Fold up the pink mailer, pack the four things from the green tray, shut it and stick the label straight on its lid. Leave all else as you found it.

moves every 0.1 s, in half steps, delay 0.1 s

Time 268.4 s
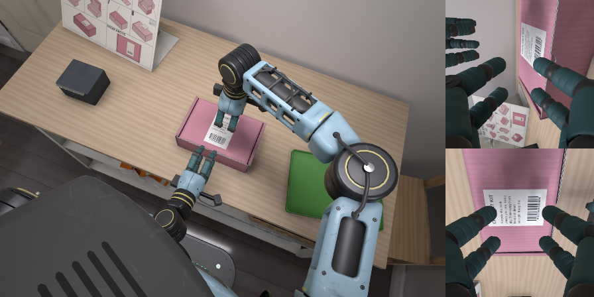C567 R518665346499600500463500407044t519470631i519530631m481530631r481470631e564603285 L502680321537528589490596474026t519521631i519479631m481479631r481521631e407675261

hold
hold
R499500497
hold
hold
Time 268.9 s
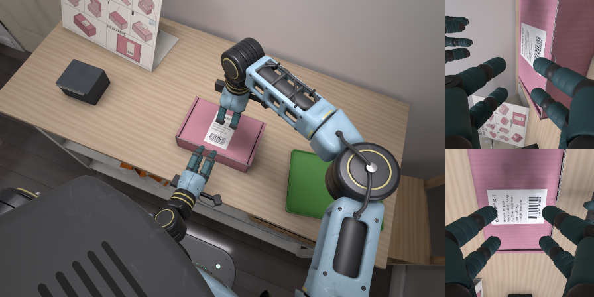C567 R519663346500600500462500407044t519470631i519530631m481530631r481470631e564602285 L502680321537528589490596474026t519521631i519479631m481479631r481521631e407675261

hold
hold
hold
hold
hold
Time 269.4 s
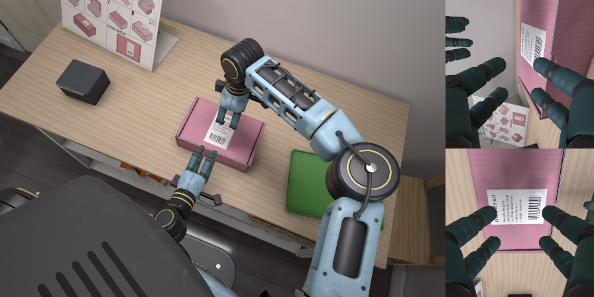C567 R519663346500600500463500407044t519470631i519530631m481530631r481470631e564602285 L502680321537528589490596474026t519521631i519479631m481479631r481521631e407675261

done
